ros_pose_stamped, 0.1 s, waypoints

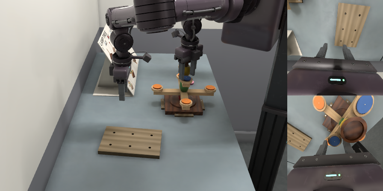R 245 109 186, 0 0 -100, -34 -94 0, 51. L 392 345 171, 0 -1 -100, -42 91 0, 51. Base. Camera -190 1173 764, 44 -74 -51, -86 -52 1
right_pose: {position: {x: 0.2451, y: 0.1086, z: 0.1858}, orientation: {x: 0.985, y: -0.173, z: 0.001, w: 0.001}}
right_gripper: {position: 0.0511}
left_pose: {position: {x: 0.3923, y: 0.3446, z: 0.1713}, orientation: {x: 0.217, y: -0.976, z: 0.002, w: 0.001}}
left_gripper: {position: 0.0509}
base: {forward: 0.0000, left: 0.0000, turn_left: 0.000}

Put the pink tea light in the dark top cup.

right_pose: {position: {x: 0.2237, y: 0.0674, z: 0.2155}, orientation: {x: 0.985, y: -0.173, z: 0.000, w: 0.000}}
right_gripper: {position: 0.0580}
left_pose: {position: {x: 0.3922, y: 0.3436, z: 0.1718}, orientation: {x: 0.212, y: -0.977, z: 0.000, w: -0.001}}
base: {forward: 0.0003, left: 0.0000, turn_left: -0.001}
